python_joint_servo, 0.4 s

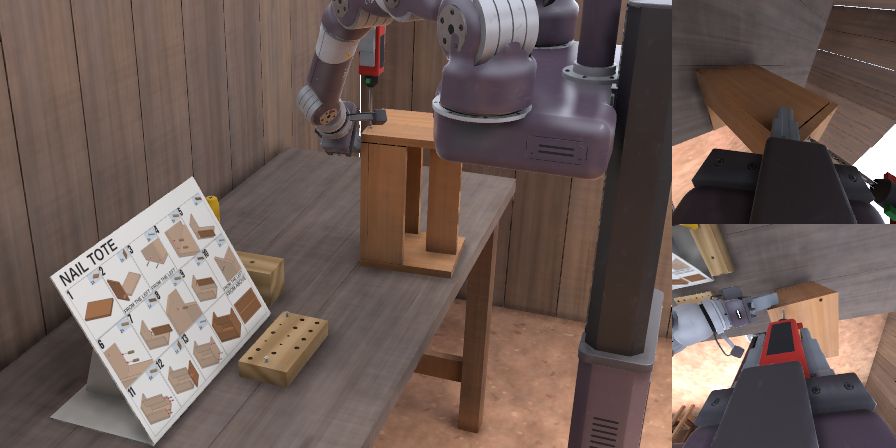R joints 22 27 10 114 0 28 -23, 394 -323 1201, 0 0 -100, 1 -100 0, 46. L joints -41 81 12 56 99 38 -46, 417 -298 1021, -4 -78 -63, 4 -63 78, 0. Torso joints 975. Base. Camera -185 1350 1663, 33 -84 -42, -93 -36 0
right.servo_j([0.386, 0.472, 0.174, 1.992, 0.004, 0.497, -0.400])
right.gripper.move(0.046)
left.servo_j([-0.711, 1.417, 0.215, 0.981, 1.728, 0.670, -0.808])
left.gripper.move(0.000)
torso.move(0.975)
base.move(0.000, 0.000, 0.000)

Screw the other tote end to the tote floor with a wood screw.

right.servo_j([0.384, 0.486, 0.187, 1.994, -0.004, 0.463, -0.379])
right.gripper.move(0.036)
left.servo_j([-0.716, 1.421, 0.211, 0.983, 1.710, 0.680, -0.793])
